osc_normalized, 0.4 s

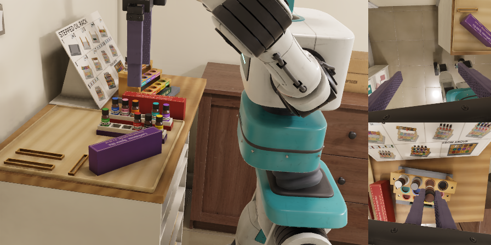R 478 -601 212, 0 0 -100, -32 -95 0, 20. L 370 239 368, 0 0 -100, 0 -100 0, 128. Base. Camera 267 1065 631, 1 -91 -41, -100 -4 6

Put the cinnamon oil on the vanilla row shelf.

[0.000, -0.014, -0.175, 0.000, 0.000, 0.000, 0.87, 0.000, 0.000, 0.000, 0.000, 0.000, 0.000, -1.00, 0.000, 0.000, 0.000]
